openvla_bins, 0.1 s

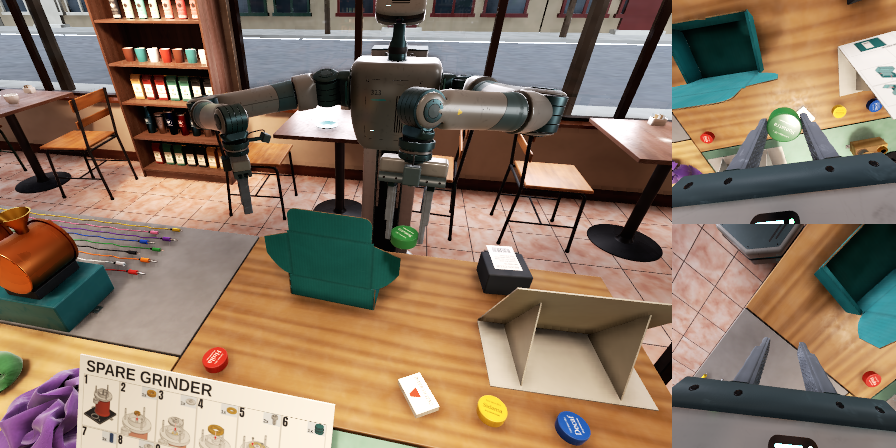R -268 -57 1068, 1 83 55, 35 52 -78, 49. L 146 23 761, -4 91 41, 96 15 -23, 56. Base. Camera 756, -1 -83 -56

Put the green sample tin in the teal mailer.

128 128 128 128 128 128 98 114 114 133 128 128 128 92 128 128 128
